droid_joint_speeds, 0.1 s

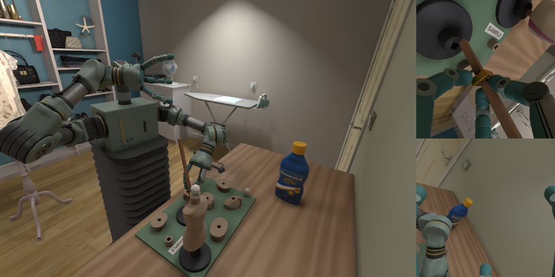R joints 106 38 -46 130 -132 76 -67, 413 -13 554, 61 79 -7, 78 -59 20, 142, tips 0 -82 147, 71 41 147, -71 41 147. L joints 72 28 -60 100 -116 82 24, 529 -24 155, 11 -69 -72, 93 -18 32, 18, tips 0 13 147, 23 -13 147, -7 -9 147. Torso joints 452. Base. Camera 990 -461 647, -60 69 -40, 75 66 3

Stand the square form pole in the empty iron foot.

[0.00, 0.00, 0.00, 0.00, 0.00, 0.00, 0.00, 0.00, 0.000, 0.000, 0.000, 0.000, 0.000, 0.000, 0.000, 0.000, 0.000, -0.07, -0.03, 0.08, -0.08, 0.03, 0.07, 0.48, 0.98, 0.000, 0.000, 0.000, 0.000, 0.000, 0.000, 0.000, 0.000, 0.000, 0.000, 0.000, 0.000, 0.00]
